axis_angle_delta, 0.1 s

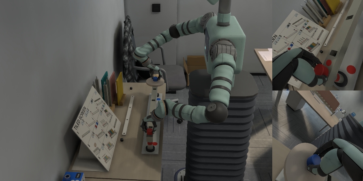R 363 -283 148, 0 0 -100, -99 15 0, 25, tips 13 20 104, 18 57 105, 3 58 105. L 364 287 134, -1 1 -100, -91 41 1, 25, tips 12 -19 104, 18 -57 105, 3 -56 105. Base. Camera 252 1640 1146, 11 -86 -49, -99 -10 -4

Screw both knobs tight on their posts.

right position: 0.0 0.1 0.1; rotation: 0.01 -0.02 -1.00 21.5; gripper: 1.0; thumb: 0.0 1.4 -0.3; index: 0.0 -0.8 -0.3; middle: 0.0 -0.4 -0.1
left position: -0.1 0.0 0.0; rotation: -0.03 0.01 -1.00 22.0; gripper: 1.0; thumb: 0.2 -1.4 -0.3; index: -0.1 1.0 -0.3; middle: 0.1 0.5 -0.1
base: 0.0 0.0 0.0
